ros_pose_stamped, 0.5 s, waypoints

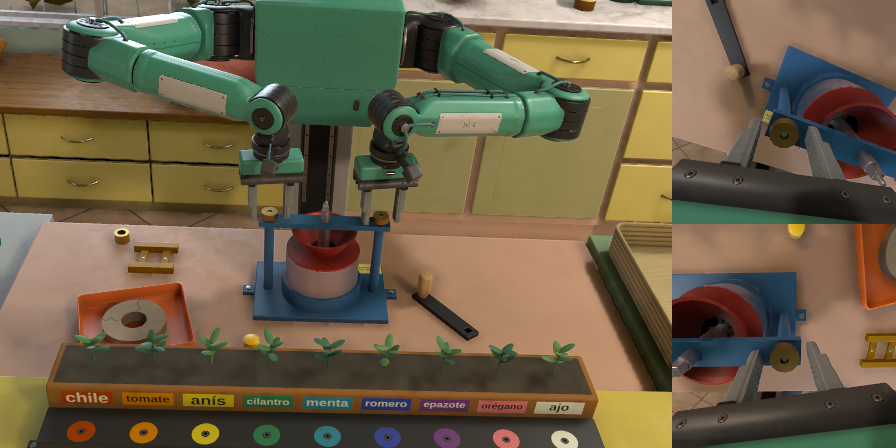R 572 -108 971, 1 0 -100, 17 -99 0, 50. L 571 99 970, -1 0 -100, 20 -98 0, 50. Base. Camera 1823 -74 1791, -83 6 -56, 3 100 6
right_pose: {position: {x: 0.5719, y: -0.1079, z: 0.9706}, orientation: {x: 0.997, y: 0.083, z: 0.003, w: 0.001}}
right_gripper: {position: 0.0499}
left_pose: {position: {x: 0.5705, y: 0.0990, z: 0.9704}, orientation: {x: 0.995, y: 0.098, z: -0.003, w: 0.000}}
left_gripper: {position: 0.0500}
base: {forward: 0.0000, left: 0.0000, turn_left: 0.000}

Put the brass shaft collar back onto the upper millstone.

right_pose: {position: {x: 0.5707, y: -0.1089, z: 0.9902}, orientation: {x: 0.997, y: 0.083, z: 0.006, w: 0.003}}
left_pose: {position: {x: 0.5713, y: 0.1009, z: 0.9916}, orientation: {x: 0.995, y: 0.097, z: 0.001, w: 0.002}}
